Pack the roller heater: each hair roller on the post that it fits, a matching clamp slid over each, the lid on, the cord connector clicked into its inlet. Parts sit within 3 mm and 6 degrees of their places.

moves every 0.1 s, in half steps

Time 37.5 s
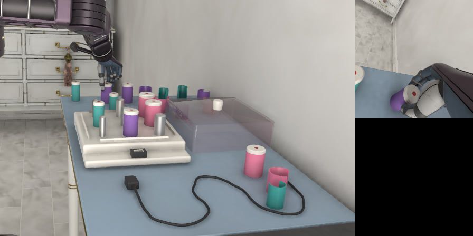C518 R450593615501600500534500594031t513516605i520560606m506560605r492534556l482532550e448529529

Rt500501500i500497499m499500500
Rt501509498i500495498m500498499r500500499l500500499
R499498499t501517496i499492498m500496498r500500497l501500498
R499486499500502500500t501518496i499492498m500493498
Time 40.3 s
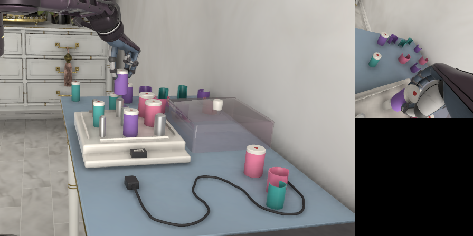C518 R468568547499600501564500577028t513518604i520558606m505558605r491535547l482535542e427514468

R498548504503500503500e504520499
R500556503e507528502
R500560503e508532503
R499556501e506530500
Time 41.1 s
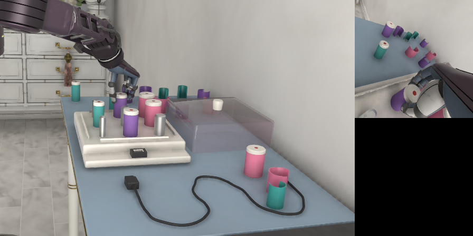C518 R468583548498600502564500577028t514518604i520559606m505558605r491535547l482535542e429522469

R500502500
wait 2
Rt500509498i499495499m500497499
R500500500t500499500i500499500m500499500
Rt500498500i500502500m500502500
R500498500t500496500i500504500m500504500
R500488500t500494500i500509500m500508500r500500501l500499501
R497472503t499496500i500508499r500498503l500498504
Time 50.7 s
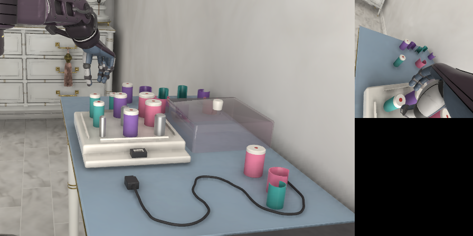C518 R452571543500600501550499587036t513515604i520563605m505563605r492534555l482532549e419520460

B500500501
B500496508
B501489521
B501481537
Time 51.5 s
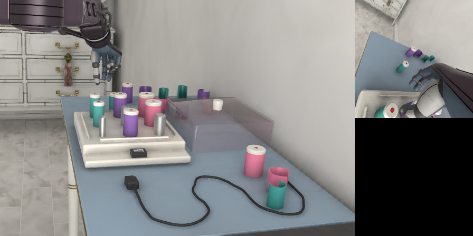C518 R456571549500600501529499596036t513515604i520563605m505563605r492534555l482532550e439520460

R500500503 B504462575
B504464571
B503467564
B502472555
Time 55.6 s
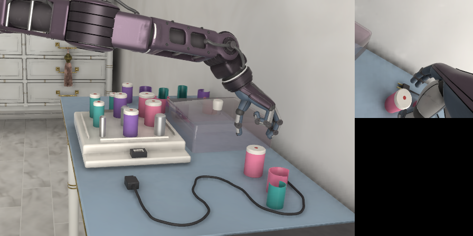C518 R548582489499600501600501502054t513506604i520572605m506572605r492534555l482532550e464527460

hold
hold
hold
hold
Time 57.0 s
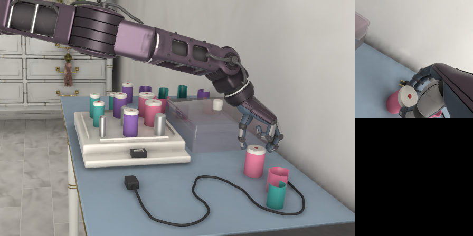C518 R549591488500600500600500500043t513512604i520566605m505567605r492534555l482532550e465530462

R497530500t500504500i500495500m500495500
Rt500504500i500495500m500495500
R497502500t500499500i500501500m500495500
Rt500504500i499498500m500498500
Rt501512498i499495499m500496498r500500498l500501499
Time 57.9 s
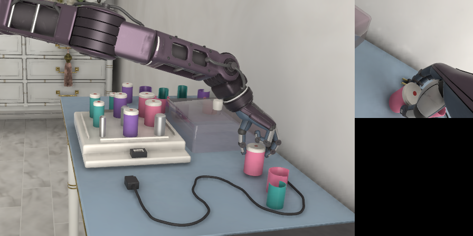C518 R549592489500600500600500500036t513514604i520563605m505562605r492534552l482533547e466530462

R449454525500492500500r499500498
R426450538500488500500i499492499m500493498r499500498l500500498
R412448546500484500500t500516497i499491499m500492498r500500498l500500498
R402448553500480500500t501518496i499490498m500491497r500500498
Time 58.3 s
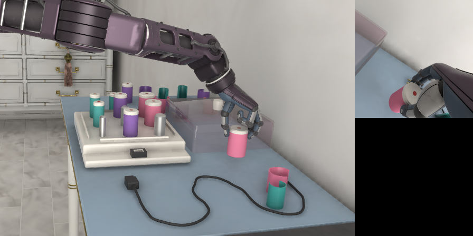C518 R537583495500600500600500507036t513514604i520563606m505562605r492534550l482533545e460526453

R399450553500480500500r500501498l500501498
R399454553501478501500
R399456553501478501500t501519496
R400456554500478503500
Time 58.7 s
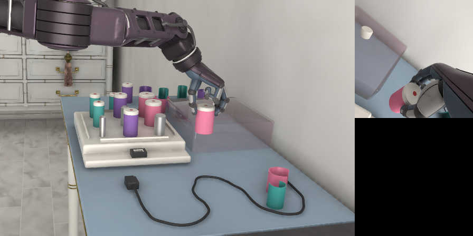C518 R521575503501600500598499519036t513514604i520562605m506562605r492535548l482534543e454524446

R400458554499480501500r500501499l500501499
R406462551499484501500
R418470543501486501500
R435482536501490501500
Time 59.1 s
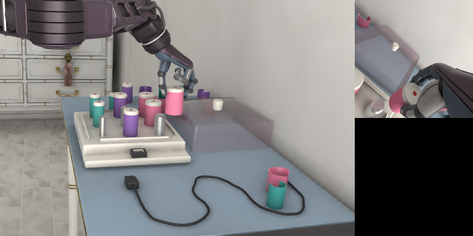C518 R503568512501600500595499530036t513514604i520562605m506562605r492536547l482535542e451524444

R454492526501492501500
R474498516
hold
hold
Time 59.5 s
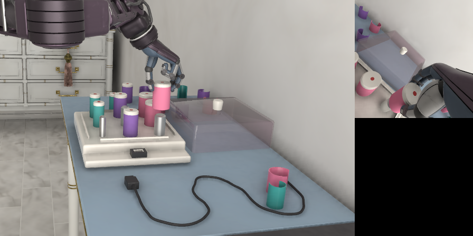C518 R495567517500600501594500534036t513514604i520562605m506562605r492536547l482535542e451523444

hold
R498514504
R500532506500500503500
R500550506e504504504
R500556503
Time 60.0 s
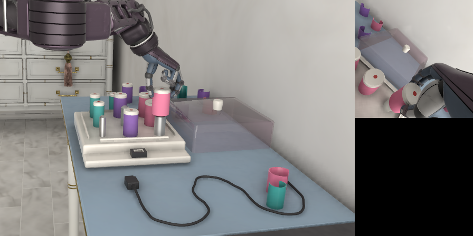C518 R495570517499600501594501534036t513514604i520562605m506562605r492536547l482535542e452524444

R499558501
R499556501
R499544501
R499530501
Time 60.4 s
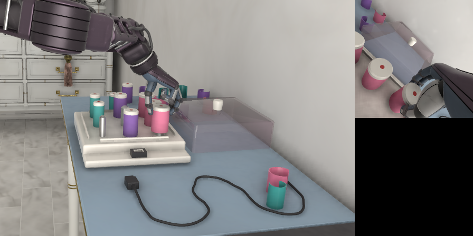C518 R496582517499600500594501534036t513514604i520562605m506562605r492536547l482535542e453526445

hold
hold
R499502501
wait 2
Rt501510498i500495499m500496499
R499500501t500499500i500499500m500499500
Rt500498500i500502500m500502500
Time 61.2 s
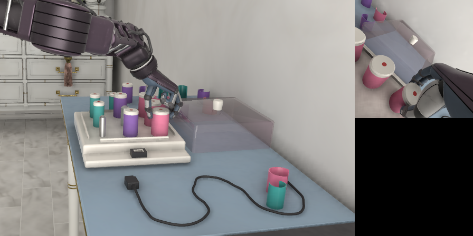C518 R496584517499600501594501534038t512513604i520563605m506562605r492536547l482535542e453527445

Rt500496500i500504500m500504500
R499492501t500494500i500508500m500508500r500500501l500499501
R499486501r500499504l500499502
R499484501t500498500r500499503l500498505
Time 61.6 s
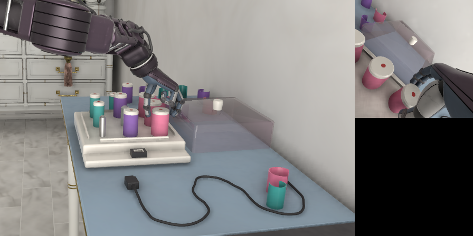C518 R496582517499600501594501534051t512507604i520570605m506570605r492535550l482534544e453526445

R497488503r500499505
Rr500499504l500500502
R499498501r500499504l500500501
Rr500500502l501500501
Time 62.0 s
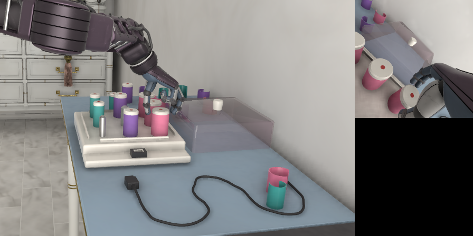C518 R495581517499600501594501534051t512508604i520571605m506571605r492534554l482533547e453526445

hold
Rr500500501l500500501
Rl500500502
R499498501
R499488501
R499472501e499472499
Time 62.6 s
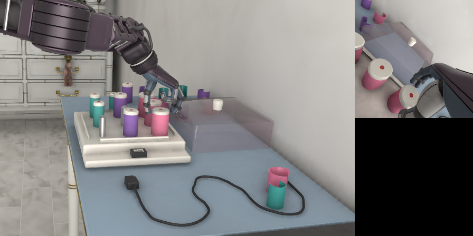C518 R496580517499600501594501534051t512508604i520571605m506571605r492534556l482533550e453526445

R499454501e499452499
R499442501e499442499
R497442503e499446499
R499446501e499448499
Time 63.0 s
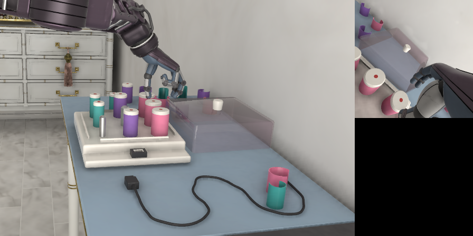C518 R495570517499600501594501534051t512508604i520571605m506571605r492534556l482533550e453517445

R499458501e500452500
hold
hold
R499500501
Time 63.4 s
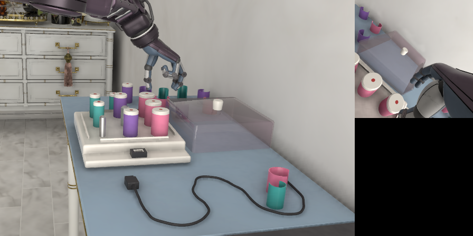C518 R495566517499600501594501534051t512508604i520571605m506571605r492534556l482533550e453510445

hold
hold
hold
B500502499
B501508497
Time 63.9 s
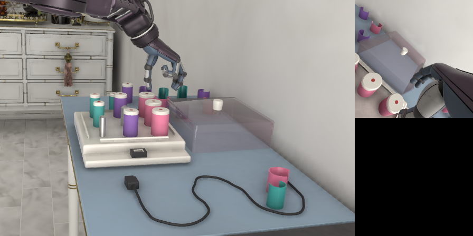C518 R495566517499600501594501534051t512508604i520571605m506571605r492534556l482533550e453510445

B502518494
B503528491
R497498508499500499500 B504538488
B505547485
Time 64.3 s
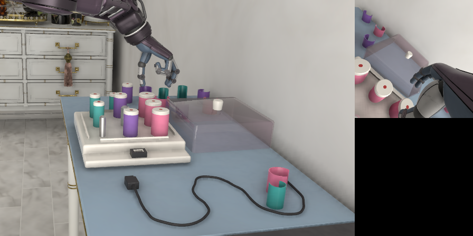C518 R491566524499600501595501532051t512508604i520571605m506571605r492534556l482533550e447510453

B506554483
B507561481
B508566479
B508570477
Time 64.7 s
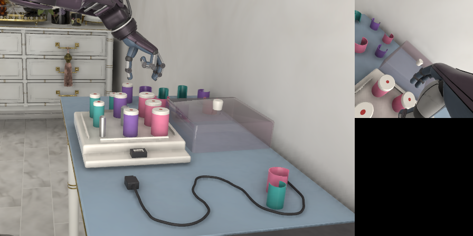C518 R482566540499600501596501527051t512508604i520571605m506571605r492534556l482533550e434510472

B508571476
B509572476
B509570477
B508568478
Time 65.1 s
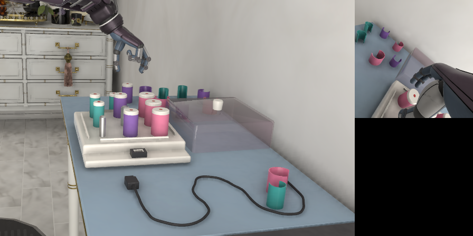C518 R472566560499600501598500520051t512508604i520571605m506571605r492534556l482533550e420511495

B507563480
B507559481
B506551483
B504543486
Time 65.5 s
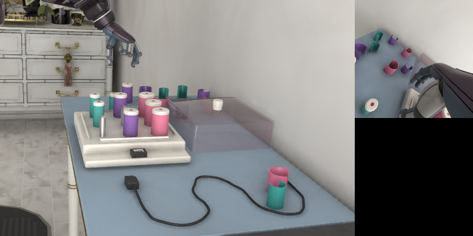C518 R465566579499600500599501514051t512508604i520571605m506571605r492534556l482533550e409511515

R500500497 B503534489
B503524492
B502514495
hold
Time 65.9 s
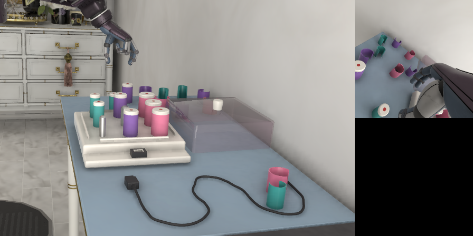C518 R462566585499600500599501512051t512508604i520571605m506571605r492534556l482533550e404511524

hold
hold
hold
hold
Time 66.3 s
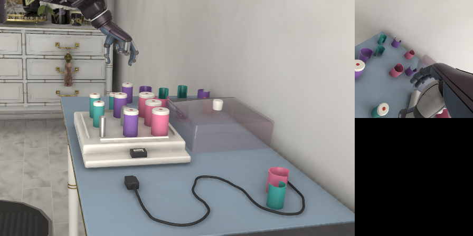C518 R462566584499600501599501512051t512508604i520571605m506571605r492534556l482533550e404511524

hold
hold
hold
R500504511t500503500i499499500m500499500
R500510524t501509500i499496500m500496500r500500499l500500499
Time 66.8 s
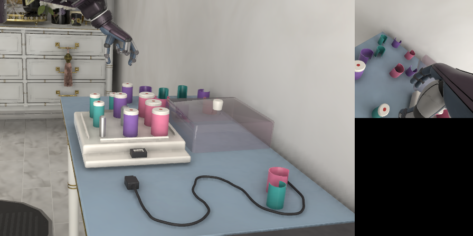C518 R462566586499600501599501512049t512509604i520570605m506570605r492534556l482533550e405511524

R504518543t500504500i500498500m500498500l501500500
R506524557500502500500t500499500r499500500l500500501
R507532572r500500501l500500501
R507538584499504499500
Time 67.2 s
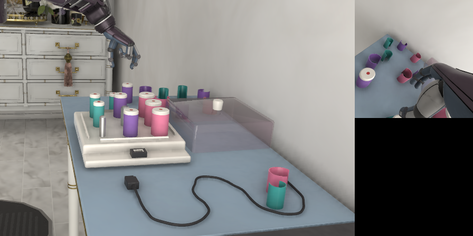C518 R464570595499600501599501511045t513511604i520569605m506568605r491533555l482533550e414512531

R508540591
R508540591e566520578
R507538584500502500500e555520572
R506532571e544516565
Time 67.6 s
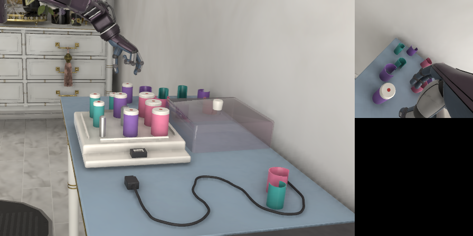C518 R465579613499600500600501509047t512510604i520569605m506568605r492534556l482533550e426515545

R503524557
R503518541
R500508524
hold
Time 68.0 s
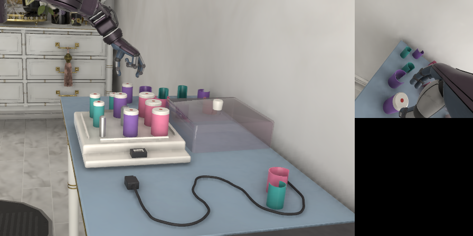C518 R466582620499600500600501509047t512510604i520569605m506568605r492534556l482533550e431518553

hold
R497500500
hold
R497514500500502497500t500505500i500495500m500495500
R497538497
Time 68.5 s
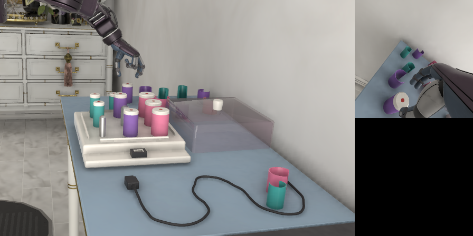C518 R466583620500600500600500509045t512511604i520568605m506568605r492534556l482533550e431518553

R497556497t500505500i500495500m500495500
R499556499t500504500i500495500m500495500
R497540503t500504500i500495500m500495500
R497520503t500504500i500495500m500495500
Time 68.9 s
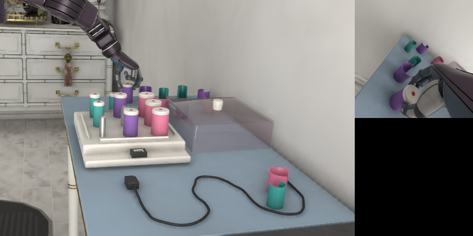C518 R466593619500600500600500508032t513516605i520561605m506560605r492534556l482533550e431524554

R497508503t500501500i499500500m500495500
Rt500504499i499498499m500499499r500500499
Rt501512498i499495499m500496499r500500498l500500498
Rt501517496i500492498m499495498r500500497
R499492499m499494498l501500498
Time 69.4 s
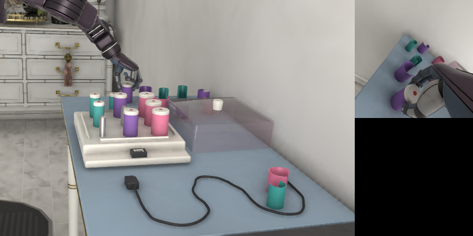C518 R466594619501600500600499508029t512518604i520560605m505559605r492534554l482533549e431525554

R499480499t501516496i499492498m500492497r500500498l501501498e500484494
R501466486500502500500i499491498r500500498e496474484
R500456465r500500498l500500498
R503452435500504500500t502516496r500500498l500500498
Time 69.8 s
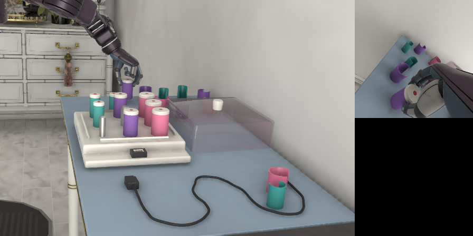C518 R466590617500600500600500508029t512518604i520559605m505559605r492534552l483534547e430521551

R505448414500504500500t502517496r500500498
R505448400500506500500i498491498r500500498l500500498
R507452396500506500500r500500498
R506456394500506500500e429474426
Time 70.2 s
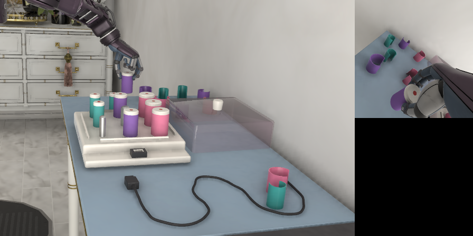C518 R467580601501600500600499505029t513518604i520559605m506559605r492533549l482534545e419516536

R507458393500506500500e425476431
R506460391500506500500t501518496r499501499l500501499e423480438
R507460390500508500500
R507460390497508500500
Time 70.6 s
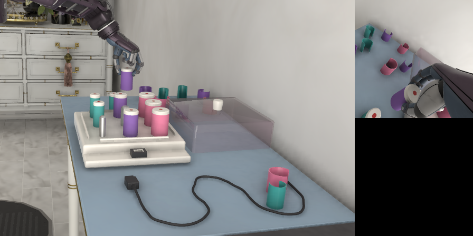C518 R469572578501600501600499500028t513518604i520559605m506559605r492534548l482534543e405512524

R507462390497508500500
R507464390500506500500r500501499l500501499
R507466387500508500500
R507470387
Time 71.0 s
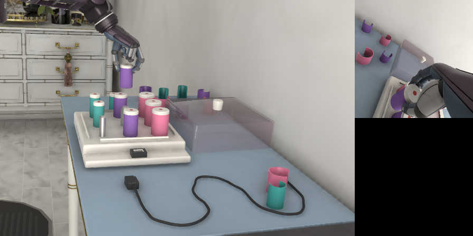C518 R470565556500600501600500496028t512518604i520559605m506559605r491535547l482535543e392512518

R507474387497506500500
R508486394500506500500
R507502404500506500500
R504518428
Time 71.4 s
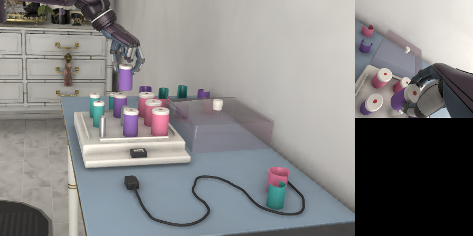C518 R472562538500600501600500492028t512518604i520559605m506559605r491535547l482536542e385512515

R503528456497502500500
R501526480497502500500
hold
hold
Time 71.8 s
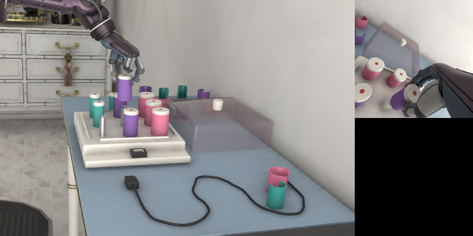C518 R472567529500600500600500491028t512518604i520559605m506559605r491535547l482536542e384512515

hold
R501514504501500501500
R504530504
R504548504503500500500
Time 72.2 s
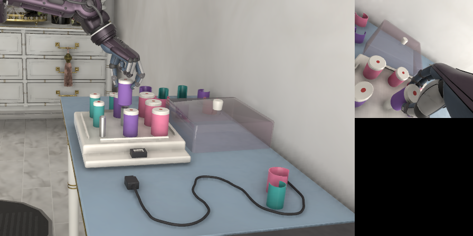C518 R473570530500600501600500491028t512518604i520559605m506559605r491535547l482536542e385512515

R501554504
R500558503
R500554503
R500544503
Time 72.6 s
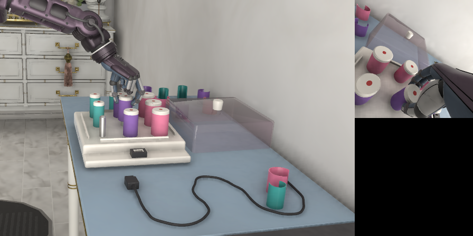C518 R473581530500600501600500491029t512518605i520559605m506559605r491535547l482536542e388513516

R499530501
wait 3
Rt501509498i499495499m500496499
Rt500499500i500499500m500499500
Rt500498500i500502500m500502500
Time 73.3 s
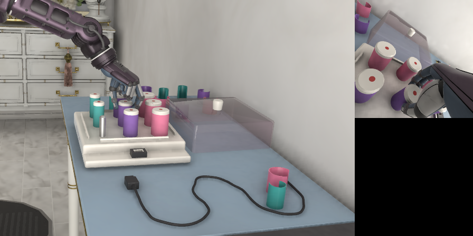C518 R473584530500600501600500491030t513517604i520559605m506559605r491535547l482536542e389514516

R499496501t500496500i500504500m500504500
R500486503t500495500i500507500m500507500r500500501l500499501
R500470506r500499503l501498503
R497454517500496500500t500498500i500503500r500499506l500499503
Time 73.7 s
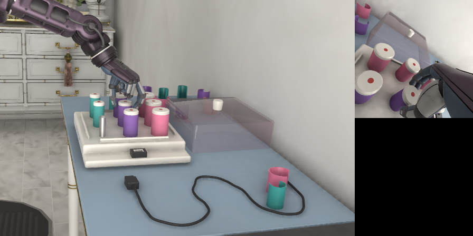C518 R473581530500600501600500491041t512512605i520566605m506565605r492535548l482534544e389513516

R492444532500490500500l501499505
R483454562500484500500l500499504
R477474590499480501500r500500502l500500502
R475498608499476501500r500500502l500500501
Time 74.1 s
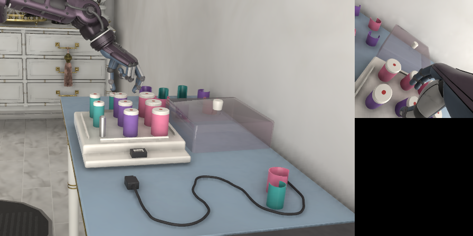C518 R471574537500600501600500498042t512512605i520566605m506566605r492534553l482533548e386512515

R473512615499474501500m500500501l500500501
R471522614500472500500r500500502
R472524611500474500500r500500501
R472526611500474500500l501500501
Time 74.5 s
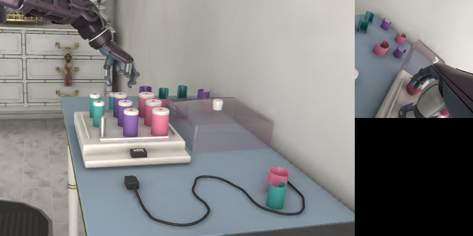C518 R465576561500600500599500517043t512512605i520566605m506566606r492534555l482533549e391513517

R473524609500474500500
R475522602501478501500
R478518588500482500500
R482516569500488500500
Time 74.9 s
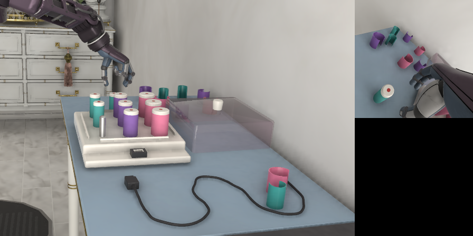C518 R461581580500600500595500531043t512512605i520566605m506566606r492534555l482533550e400515521

R487512550500492500500
R490506528
Re514482506
hold
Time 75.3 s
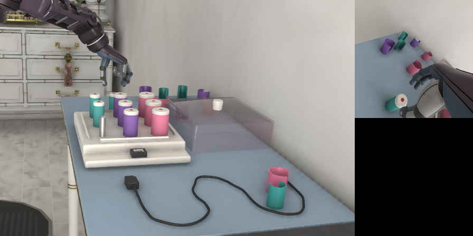C518 R459583586499600500594501534043t512512605i520566605m506566606r492534555l482533550e404516524

hold
hold
hold
hold
R501524501t500505500i500495500m500494500
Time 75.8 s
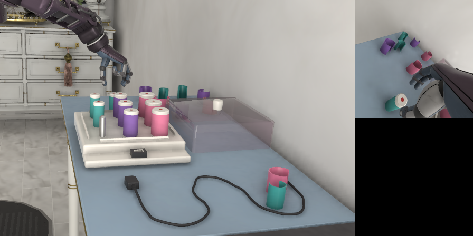C518 R459582586500600500594500534043t512512605i520566605m506566606r492534555l482533550e404514524

R500550500
R500560500t500505500i500495500m500494500
R500548500t500505500i500495500m500494500
R499528501t500504500i500495500m500494500
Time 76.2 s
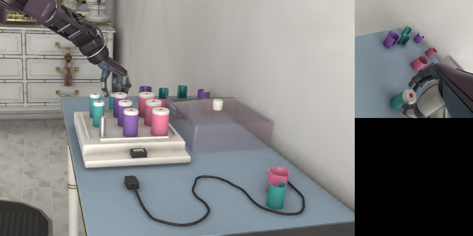C518 R459592586499600500594501534030t512517605i520560605m506559606r492534555l482533550e407517526

R499514501t500504500i500495500m500494500
Rt500505500i500495500m500494500
Rt500501500i500495500m500499499
Rt500501500i500499500m500498499
